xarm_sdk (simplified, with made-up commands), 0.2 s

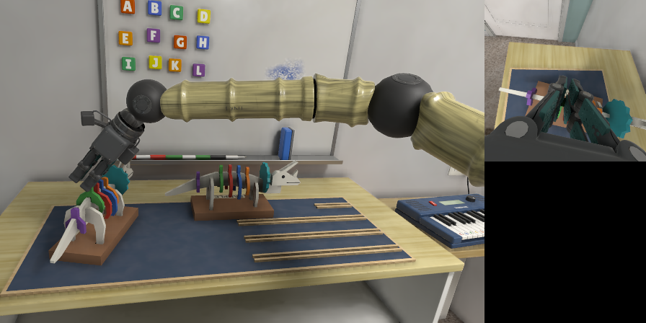R 960 223 174, 35 51 -78, 82 -57 0, 7. Base. Camera 186 316 485, 79 -51 -33, -52 -85 8
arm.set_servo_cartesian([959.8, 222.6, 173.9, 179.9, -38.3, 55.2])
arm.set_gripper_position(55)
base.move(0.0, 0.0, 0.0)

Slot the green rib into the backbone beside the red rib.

arm.set_servo_cartesian([960.4, 222.3, 153.2, 180.0, -37.7, 55.3])
arm.set_gripper_position(3)
